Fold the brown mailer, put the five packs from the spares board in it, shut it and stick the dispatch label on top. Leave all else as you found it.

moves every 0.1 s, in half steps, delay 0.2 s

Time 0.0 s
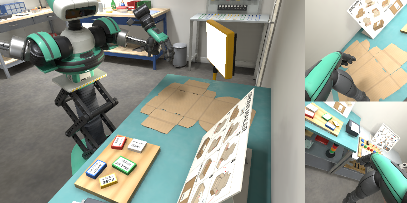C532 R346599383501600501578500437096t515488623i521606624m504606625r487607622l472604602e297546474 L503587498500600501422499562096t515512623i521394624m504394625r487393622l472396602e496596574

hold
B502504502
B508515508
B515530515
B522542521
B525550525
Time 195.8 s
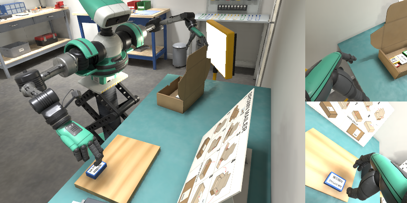C532 R444627375500600500589500454055t515512624i524581625m506582626r490540566l479539559e366590448 L559604571475591466419500559096t515512623i524394624m506394625r490460566l479461560e501585666

R503564514
R500540504500498500500
hold
R500504500
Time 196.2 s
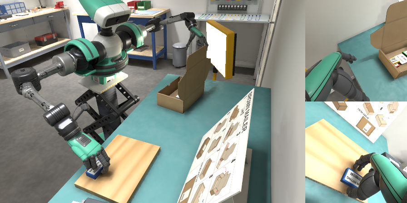C532 R445643380500600500589500454055t515512624i524581625m506582626r490540566l479539559e364589449 L559604571475591466419500559096t515512623i524394624m506394625r490460566l479461560e501585666

hold
hold
Rt500503500i499497500m500497500
Rt500509500i499491500m500491500
Rt500512500i500488500m500488500
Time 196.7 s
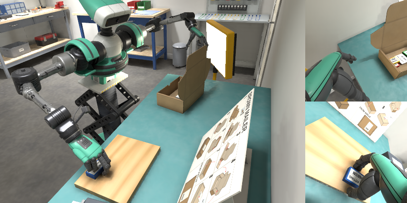C532 R445644380500600500589500455054t515512624i524581625m506581626r490540566l479539559e364589449 L559604571475591466419500559096t515512623i524394624m506394625r490460566l479461560e501585666

Rt500512500i500488500m500487500
Rt500512500i500488500m500488500
Rt500509500i500495500m500497500
Rt501508498i500499499m500498498r500500499
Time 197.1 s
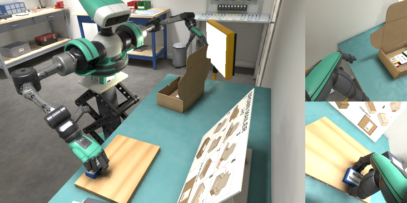C532 R444643381500600500589500455038t515516625i524568626m506569626r490540566l479539559e364589449 L559604571475591465419500559096t515512623i524394624m506394625r490460566l479461560e501585666

Rt501515497i499497498m500496497r500500497l500500498
Rt502521496i499494498m500493497l501500497
Rr500500497
Rt501521496i499492498m500492497r500500497l501501497
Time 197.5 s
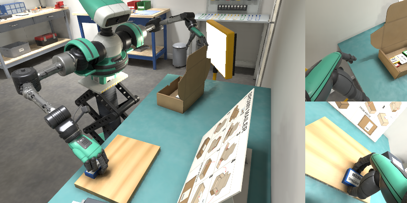C532 R444644381500600500589500455036t515516625i524567625m506567625r490540564l479539558e364589449 L559604571475591466419500559096t515512623i524394624m506394625r490460566l479461560e501585666

Rm500491497r500500497
Rr500500497l500500498
R501502498r500500497l500500498
hold
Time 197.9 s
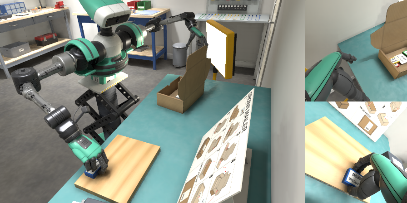C532 R444644381499600500589501455035t515516624i524566625m507567625r490540561l479540555e364589449 L559604571475591465419500559096t515512623i524394624m506394625r490460566l479461560e501585666

Rr500501498l500501498
R503494499
R503456499
R502412501r499501499l500501499
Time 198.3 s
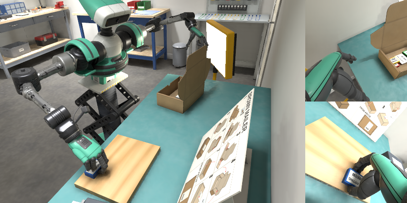C532 R445643381500600500589501455035t515517624i524566625m507567625r491541558l479541552e364589449 L559604571475591466419500558096t515512623i524394624m506394625r490460566l479461560e501585666

R506394511
R518408529500502500500
R540442558500504500500t502520496m499491497r500501499
R559474581
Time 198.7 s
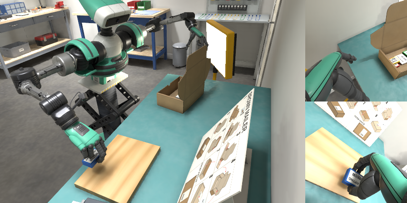C532 R447625384500600500589500454035t515517624i524566625m507567625r490541557l478541551e364588449 L559604571475591466419500558096t515512623i524394624m506394625r490460566l479461560e501585666

R570494597501504498500
R572496598
R571496599501504498500
R571496599
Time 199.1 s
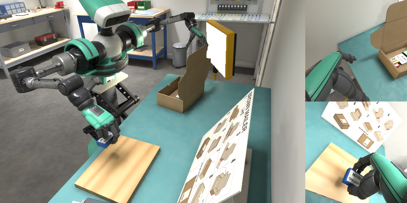C532 R460623402500600499587499452035t515517624i524567625m506567625r490542556l478541551e363587450 L559604571475591466419500559096t515512623i524394624m506394625r490460566l479461560e501585666

R571496599502504501500
R572494598
R572496598503504499500
R571496599501504498500e558516477
